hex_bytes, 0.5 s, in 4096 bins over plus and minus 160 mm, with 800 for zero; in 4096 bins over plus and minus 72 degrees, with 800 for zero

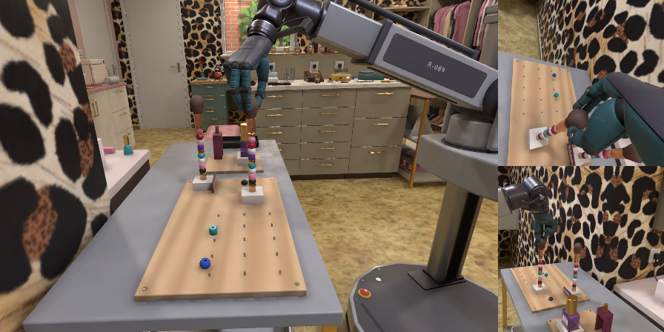R 3 91 616, 0 100 1, -61 1 -79, 26, tips 15 27 121, 24 67 122, 6 68 122, -8 28 65, -17 31 57. Base. Camera 316, -1 35 94, 100 2 0

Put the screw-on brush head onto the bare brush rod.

7FE7EC8047F8807A40E3380E80F7FD80080080080080080080280D7F6800800800800800800
